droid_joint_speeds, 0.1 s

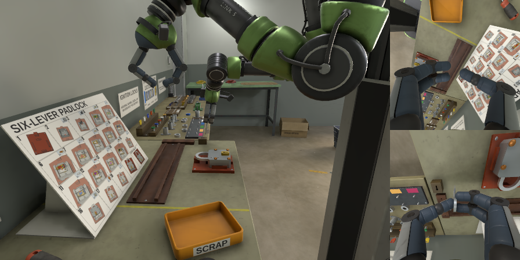R joints 3 -22 114 -41 -82 -89, 353 -309 115, 15 -2 -99, -2 100 -3, 0, tips 0 -8 129, 12 9 130, -12 7 130. L joints -31 4 124 -30 -98 -142, 456 58 305, 0 0 -100, 95 33 0, 15, tips 0 17 129, 12 -15 131, -12 -15 131. Torso joints 829. Base. Camera 330 602 372, 8 -95 -30, -100 -8 -2

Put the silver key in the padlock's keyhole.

[-0.92, -0.03, 0.06, 0.10, -0.70, 0.45, 1.00, 0.000, 0.000, 0.000, 0.000, 0.000, 0.000, 0.000, 0.000, 0.000, 0.01, 0.01, -0.02, 0.01, 0.01, 0.00, 0.88, 0.000, 0.000, 0.000, 0.000, 0.000, 0.000, 0.000, 0.000, 0.000, 0.000, 0.000, 0.000, 0.00]
